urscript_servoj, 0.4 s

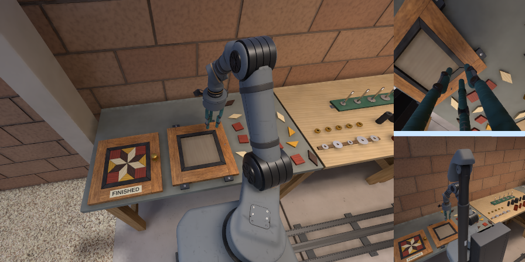R joints 27 -36 33 105 -13 48 86, 565 -15 94, 1 0 -100, 100 1 1, 38. Torso joints 781. Base. Head -10 52. Camera 13 158 768, 61 -11 -79, -17 -99 0
servoj([0.4749, -0.6267, 0.5817, 1.8304, -0.2221, 0.8438, 1.4947])
rq_move(180)
set_torso([0.781])
set_base([0.000, 0.000, 0.0000])
set_head([-0.1729, 0.9080])

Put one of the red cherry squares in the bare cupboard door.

servoj([0.4728, -0.6246, 0.5847, 1.8237, -0.2217, 0.8490, 1.4919])
set_base([0.001, -0.113, 0.0012])
set_head([-0.1754, 0.9066])
